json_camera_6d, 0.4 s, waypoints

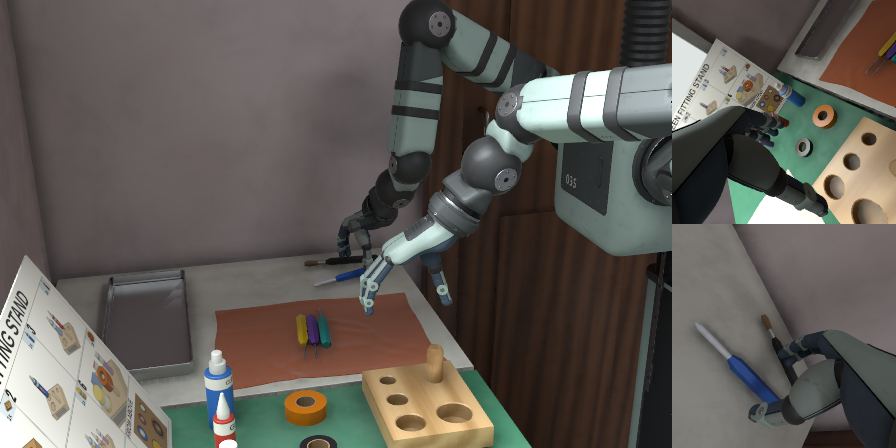R 37 66 1542, -1 91 42, -54 -36 76, 60, tips 12 3 105, 20 76 106, 6 76 106, -8 34 56. L 90 96 1031, 3 94 35, 100 -4 3, 81, tips 13 10 103, 18 -89 104, 3 -89 105, -11 -90 102. Base. Camera 639, -2 -94 -35
{"right": {"position": [0.037, 0.066, 1.542], "rotation": [-0.843, 0.213, -0.494, -0.538, -0.357, 0.764], "gripper": 0.060, "thumb": [0.012, 0.003, 0.105], "index": [0.020, 0.076, 0.106], "middle": [0.006, 0.076, 0.106], "ring": [-0.008, 0.034, 0.056]}, "left": {"position": [0.090, 0.096, 1.031], "rotation": [-0.042, -0.345, 0.938, 0.999, -0.038, 0.031], "gripper": 0.081, "thumb": [0.013, 0.010, 0.103], "index": [0.018, -0.089, 0.104], "middle": [0.003, -0.089, 0.105], "ring": [-0.011, -0.090, 0.102]}, "base": [0.000, 0.000, 0.000]}

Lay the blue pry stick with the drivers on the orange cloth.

{"right": {"position": [0.036, 0.092, 1.549], "rotation": [-0.843, 0.214, -0.494, -0.538, -0.356, 0.764], "gripper": 0.032, "thumb": [0.013, 0.019, 0.105], "index": [0.020, 0.061, 0.106], "middle": [0.006, 0.060, 0.106], "ring": [-0.008, 0.034, 0.056]}, "left": {"position": [0.090, 0.096, 1.031], "rotation": [-0.042, -0.344, 0.938, 0.999, -0.039, 0.031], "gripper": 0.081, "thumb": [0.013, 0.010, 0.103], "index": [0.018, -0.089, 0.104], "middle": [0.003, -0.089, 0.105], "ring": [-0.011, -0.090, 0.102]}, "base": [0.000, 0.000, 0.000]}
